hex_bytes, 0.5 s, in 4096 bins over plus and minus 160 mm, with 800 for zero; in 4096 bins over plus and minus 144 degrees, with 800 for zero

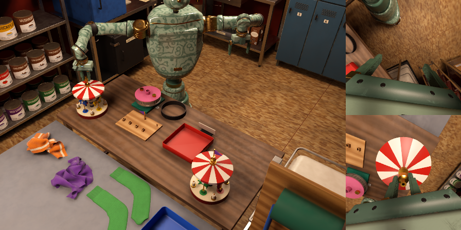R -530 1105 1623, 0 100 1, -100 0 4, 26. L 427 1010 1795, 0 100 0, 98 0 19, 110. Base. Camera 1352, 0 65 76, 100 -1 0

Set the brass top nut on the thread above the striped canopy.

7FC80C87D800800800DA8800800800800800800000800800800
